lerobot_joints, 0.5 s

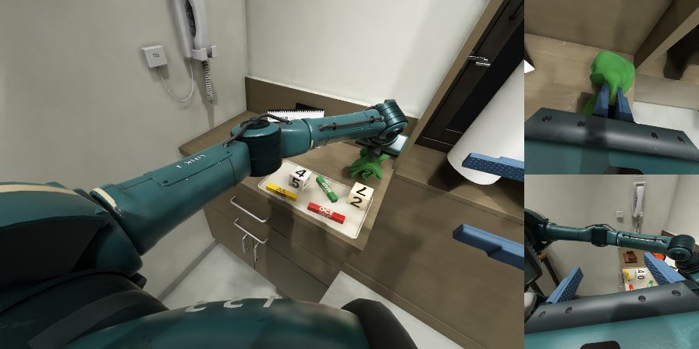R joints 19 31 8 131 -72 75 -39, 357 -120 279, 16 98 -7, 97 -14 18, 110. L joints 82 -7 -81 40 53 -58 -140, 707 -57 94, 63 -14 -77, -22 -98 0, 11. Torso joints 362. Base. Head 27 43. Camera 104 37 456, 66 33 -68, 45 -89 0
{"right_j1.pos": 19.3, "right_j2.pos": 30.7, "right_j3.pos": 7.6, "right_j4.pos": 130.7, "right_j5.pos": -71.8, "right_j6.pos": 74.7, "right_j7.pos": -39.0, "right_grip.pos": 100, "left_j1.pos": 81.9, "left_j2.pos": -6.7, "left_j3.pos": -81.1, "left_j4.pos": 39.7, "left_j5.pos": 52.6, "left_j6.pos": -57.7, "left_j7.pos": -139.6, "left_grip.pos": 10, "t1.pos": 362.4, "forward.pos": 0.0, "left.pos": 0.0, "turn_left.pos": 0.0, "pan.pos": 26.8, "tilt.pos": 42.7}

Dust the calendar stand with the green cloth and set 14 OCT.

{"right_j1.pos": 19.2, "right_j2.pos": 30.7, "right_j3.pos": 7.6, "right_j4.pos": 130.7, "right_j5.pos": -71.8, "right_j6.pos": 74.7, "right_j7.pos": -39.0, "right_grip.pos": 100, "left_j1.pos": 76.1, "left_j2.pos": -11.1, "left_j3.pos": -82.0, "left_j4.pos": 29.5, "left_j5.pos": 50.4, "left_j6.pos": -49.0, "left_j7.pos": -142.3, "left_grip.pos": 6, "t1.pos": 362.4, "forward.pos": 0.0, "left.pos": 0.0, "turn_left.pos": 0.0, "pan.pos": 26.7, "tilt.pos": 42.5}
